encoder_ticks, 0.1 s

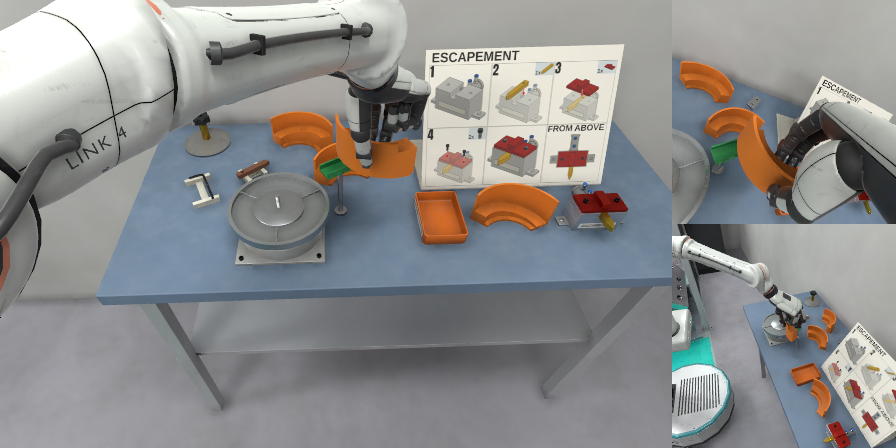R joints 27 22 85 -4 43 -24, 708 -285 1085, 0 0 -100, 95 -32 0, 27, tips 21 43 176, 33 92 178, 9 91 178, -15 60 80, -31 59 73. Torso joints 522. Base. Camera 125 -276 1538, 67 6 -74, 8 -100 -1
2352,2297,3011,2007,2535,1779,27,21,43,176,33,92,178,9,91,178,-15,60,80,-31,59,73,522,0,0,2048

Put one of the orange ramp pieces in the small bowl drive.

2370,2299,3009,2130,2567,1573,12,24,77,164,31,75,173,8,73,170,-15,61,79,-30,59,73,522,0,0,2048
